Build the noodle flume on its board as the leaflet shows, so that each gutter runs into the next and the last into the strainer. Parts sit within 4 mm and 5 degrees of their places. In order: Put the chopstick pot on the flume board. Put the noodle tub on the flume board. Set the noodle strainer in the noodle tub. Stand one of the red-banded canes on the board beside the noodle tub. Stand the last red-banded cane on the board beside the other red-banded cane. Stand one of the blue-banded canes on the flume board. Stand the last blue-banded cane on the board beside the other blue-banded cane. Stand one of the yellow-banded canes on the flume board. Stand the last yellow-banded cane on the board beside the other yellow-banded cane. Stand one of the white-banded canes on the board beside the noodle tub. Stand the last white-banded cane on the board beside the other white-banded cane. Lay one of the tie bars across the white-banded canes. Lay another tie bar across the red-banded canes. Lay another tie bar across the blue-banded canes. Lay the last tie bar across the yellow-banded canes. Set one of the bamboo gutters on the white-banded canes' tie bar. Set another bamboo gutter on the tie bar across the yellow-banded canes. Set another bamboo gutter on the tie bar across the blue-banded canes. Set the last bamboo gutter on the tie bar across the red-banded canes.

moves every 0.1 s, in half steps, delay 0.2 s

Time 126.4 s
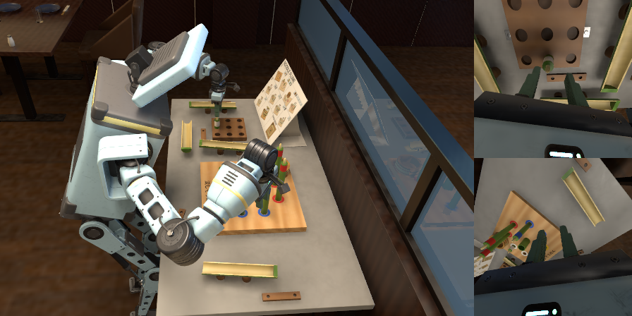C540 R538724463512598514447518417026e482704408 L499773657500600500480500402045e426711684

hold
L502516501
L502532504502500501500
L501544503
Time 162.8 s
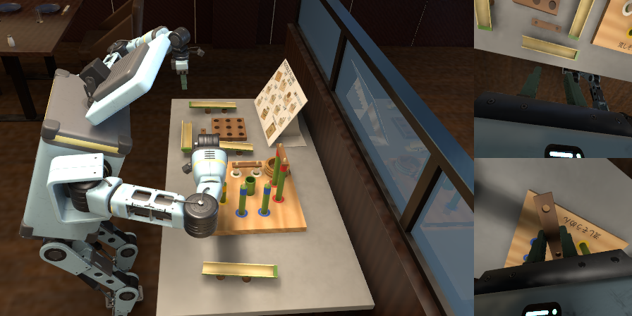C540 R495761513499600501432499573025e492709436 L462724635507600497508497400042e390701660

R581442510498540499500
R588456510501540498500
R593472506501538498500
R595494503501538498500
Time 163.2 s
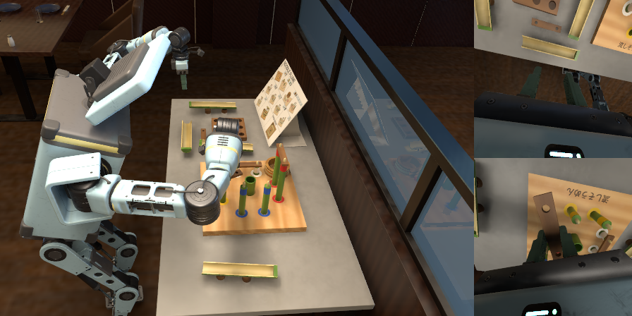C540 R512747515500600500456500590025e493701441 L462724635507600497508497400042e390701660

R591512502500536500500
R567522502498526499500
R541522502499518497500
R519514500
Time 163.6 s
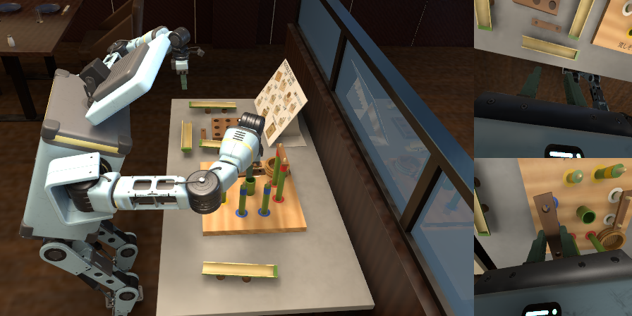C540 R533745516499600501486499599025e494700452 L462724635507600497508497400042e390701660

R506506499
hold
hold
R503512499
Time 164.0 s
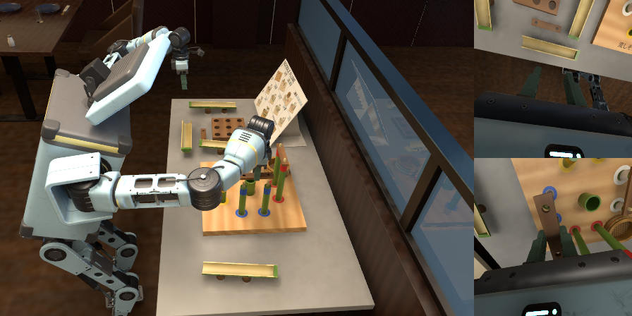C540 R537747517500600501491499600025e494701453 L462724635507600497508497400042e390701660

R504522500501500503500
R504528500
R502530501
R500532500
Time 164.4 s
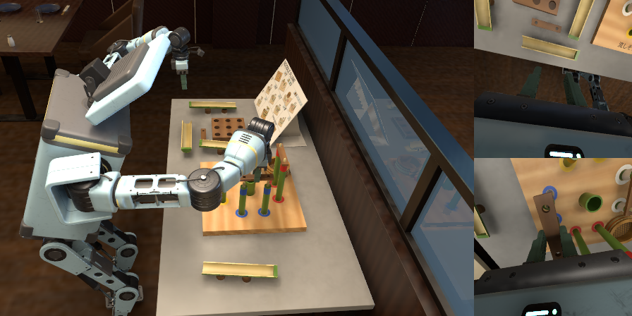C540 R537750517499600501491499600025e494703453 L462724635507600497508497400042e390701660

R500528500
R500524500
R500522500
R500514500
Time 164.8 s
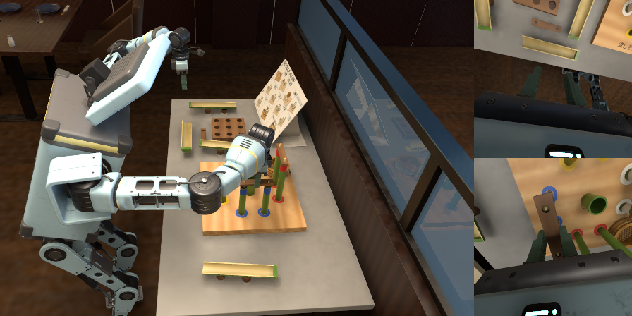C540 R538756517499600501491499600025e494706453 L462724635507600497508497400042e390701660

hold
hold
R500502500500500500517
hold
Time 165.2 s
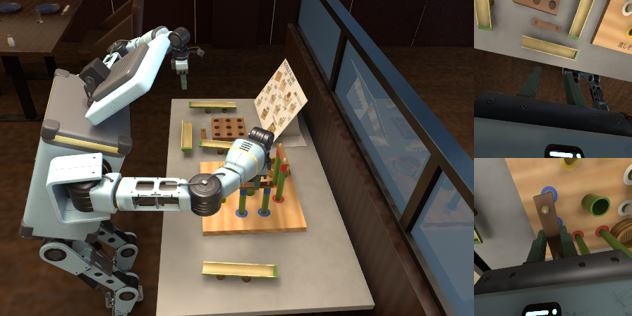C540 R537758517499600501491499600025e494707453 L462724635507600497508497400042e390701660

hold
R500500500
R500490500 L502508501500506500500
R500476500 L507524504500516500500
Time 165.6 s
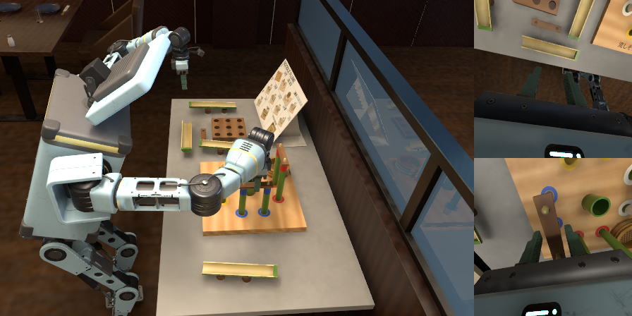C540 R537759517499600501491499600042e494707453 L462724635507600497508496400042e390701660

R501464498 L513540506502526501500
R499462494 L516548508502534501500
R491466480 L516552508502536501508
R483466459501500498500e495478447 L516554508502536501500
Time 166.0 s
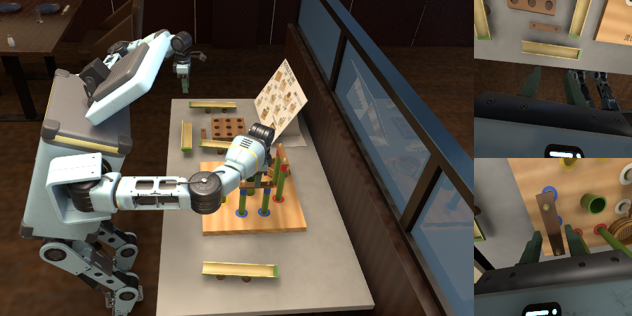C540 R537753516499600501491499600042e494705453 L464730636506600497494497400042e391702660

R476466436 L516554508502536501500
R471464418503500499500 L516552508500538500500
R467464409503500499500 L516554508502538501500
R467462406501500498500 L516554508502536501500
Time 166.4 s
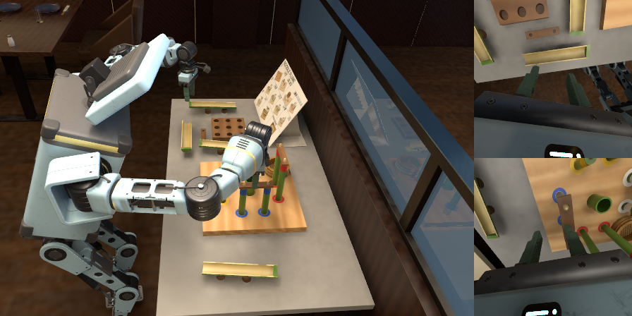C540 R534746506501600502491498600042e493701443 L468742638504600496467497406050e392705660

R467464406501500498500 L516554508502536501500
R466464408 L516554508503536499500
R465468405502500501500 L516554508503538499500
R465470405503500499500 L516554508502538501500
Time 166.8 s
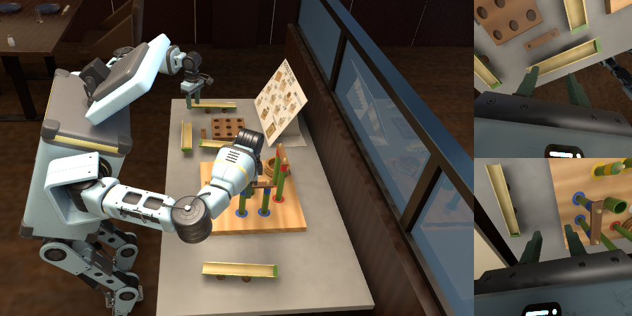C540 R525737483503600503491497600042e485698417 L472755639501600496439498421050e395709660

R466474403501500498500 L518554509503536499500e514510497
R465474405501500498500 L516554508501536498500e514508497
R463476404 L515552510501536498500e517510496
R464478402500500500500 L515554510502538501500
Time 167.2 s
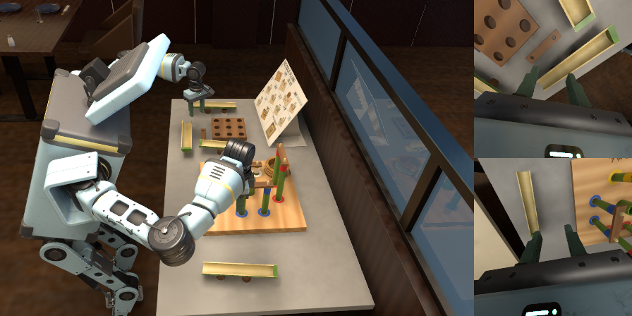C540 R519731465504600505491496599042e477698404 L475766641501600497422499438050e398711659

R467478406501500498500 L516554508503538499500
R469482414503500499500 L516554508503536499500
R473486429 L515554510503536499500
R481494451500500500500 L516554508503536499500
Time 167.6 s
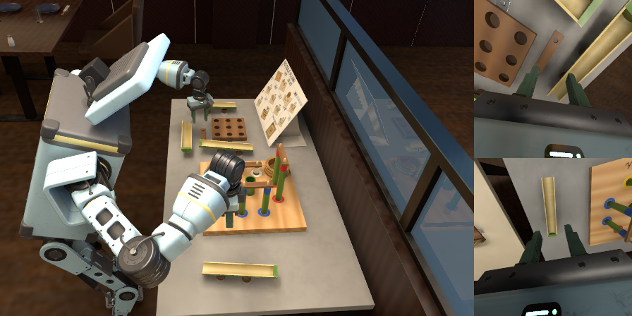C540 R511727445505600506491495599042e463699389 L478777643500600498407499462050e402714658

R491500473 L514550508501534498500
L510542506501528498500
L507528504501518498500
hold
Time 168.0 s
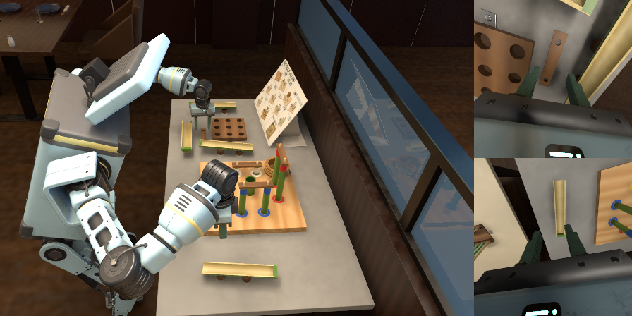C540 R508725436506600507491494599042e454700383 L482788644500600499401500487050e406718657

L500502500500502500500
hold
hold
L502510497500500500493
L501522494
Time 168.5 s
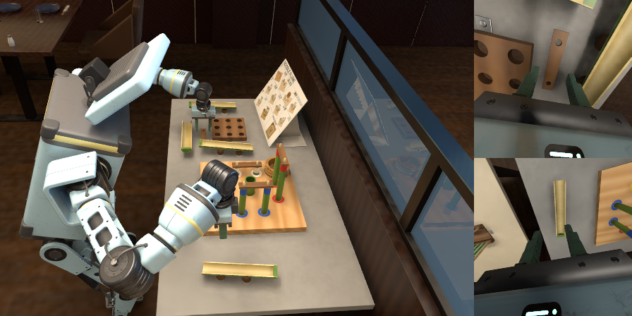C540 R508725436506600506491494599042e454700383 L482791644500600500400500493050e407719656

L500534496502500501500
L501538498
L500532500e507504497
L500524500
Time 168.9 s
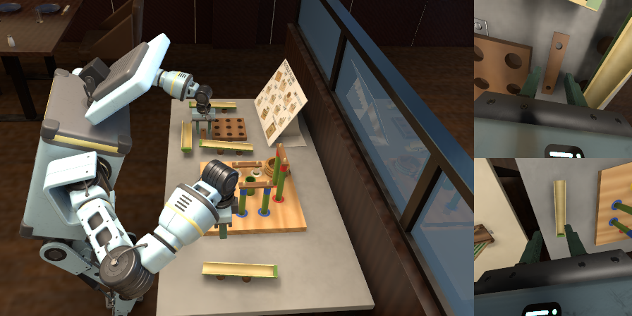C540 R508725436506600506491494599042e454700383 L482795644500600500400500493043e408721655

L500512500
hold
hold
L500500500501500498460
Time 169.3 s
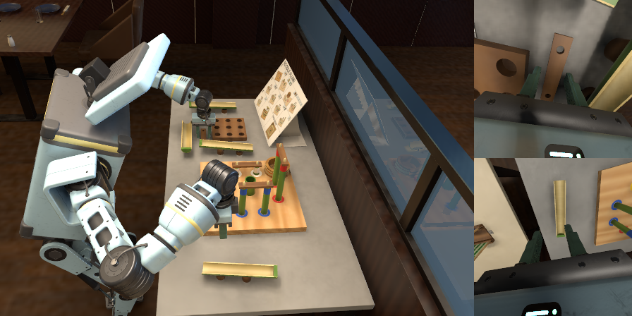C540 R508725436506600506491494599042e454700383 L483801643499600500400499493043e409722655

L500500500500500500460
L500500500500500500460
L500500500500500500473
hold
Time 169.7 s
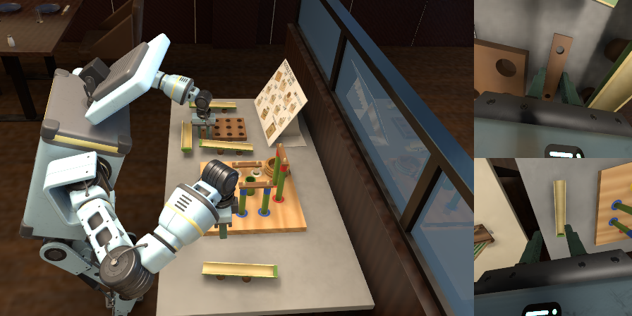C540 R508725436506600506491494599042e454700383 L482801643500600500400500493026e409722655

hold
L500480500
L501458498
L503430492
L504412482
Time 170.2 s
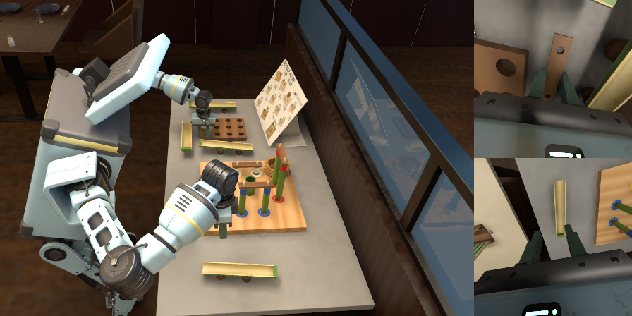C540 R508726436506600506491494599042e454700383 L482799643500600500400500493025e409722655

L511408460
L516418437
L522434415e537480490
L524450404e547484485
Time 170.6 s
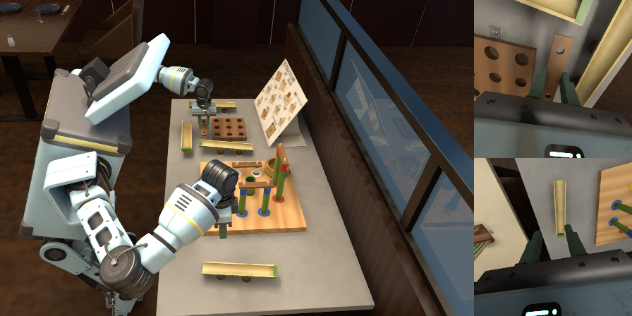C540 R508725436506600506491494599042e454700383 L483782639500600501400500493025e408717656

L525460395497500501500e556490478
L526464394
L525468395
L526470394
